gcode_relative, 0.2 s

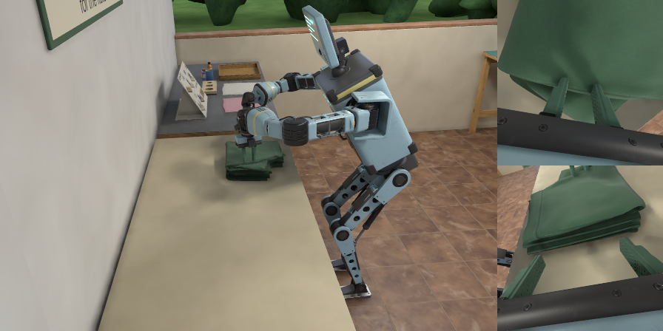R 519 -195 890, -1 88 -47, 100 1 0, 110. L 547 128 880, 0 1 -100, -95 -31 0, 35. Base. Camera 619 1917 1764, -3 -89 -46, -100 5 -3

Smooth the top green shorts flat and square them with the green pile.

T2 G91 G1 X0.3 Y1.3 Z-7.1
